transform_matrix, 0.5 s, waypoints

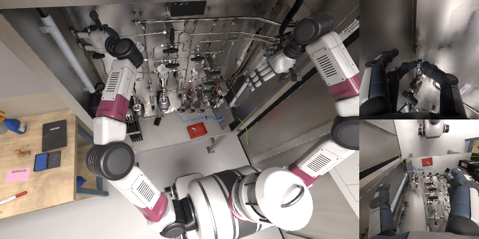R 444 -241 806, 0 0 -100, 0 100 0, 126, tips 0 -75 145, 23 74 147, 0 74 147, -23 74 147. L 731 411 888, 82 55 -17, 55 -83 0, 7, tips 0 15 144, 23 -52 150, 0 -10 147, -23 -52 150. Camera 116 261 1299, 42 -19 -89, -24 -97 9
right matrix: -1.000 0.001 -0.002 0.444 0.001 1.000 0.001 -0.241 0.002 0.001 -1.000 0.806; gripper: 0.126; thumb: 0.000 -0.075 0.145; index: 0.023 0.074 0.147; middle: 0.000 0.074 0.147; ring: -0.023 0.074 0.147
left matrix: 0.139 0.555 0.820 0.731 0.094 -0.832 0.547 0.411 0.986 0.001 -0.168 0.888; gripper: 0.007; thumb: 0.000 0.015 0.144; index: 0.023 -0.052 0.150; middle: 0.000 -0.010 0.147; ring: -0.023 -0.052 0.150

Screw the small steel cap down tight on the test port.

right matrix: -1.000 0.001 0.000 0.443 0.001 1.000 0.001 -0.242 0.000 0.001 -1.000 0.806
left matrix: 0.161 0.267 0.950 0.728 0.045 -0.964 0.263 0.411 0.986 0.001 -0.168 0.888; gripper: 0.000; thumb: 0.000 -0.016 0.126; middle: 0.000 0.034 0.112
